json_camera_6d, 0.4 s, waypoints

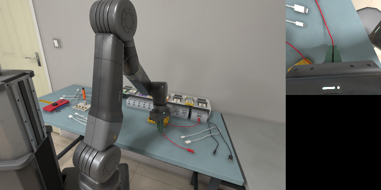R 93 187 723, 5 96 29, -74 23 -63, 2. Base. Camera 505, 5 -92 -40
{"arm": {"position": [0.093, 0.187, 0.723], "rotation": [0.671, 0.181, -0.719, -0.740, 0.232, -0.631], "gripper": 0.002}, "base": [0.000, 0.000, 0.000]}

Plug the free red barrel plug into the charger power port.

{"arm": {"position": [0.085, 0.218, 0.738], "rotation": [0.688, 0.178, -0.703, -0.724, 0.239, -0.647], "gripper": 0.026}, "base": [0.000, 0.000, 0.000]}
